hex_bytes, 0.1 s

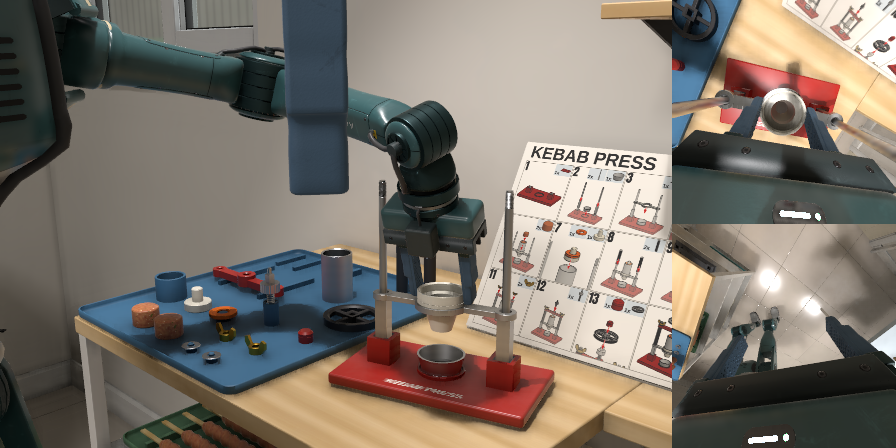R -9 42 327, 0 100 0, 3 0 -100, 110. L 124 297 874, 16 94 30, 87 1 -50, 58. Base. Camera 425, -1 24 97, 100 2 0

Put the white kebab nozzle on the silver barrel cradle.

8008008008008008000008028027FB80080080057B800800800
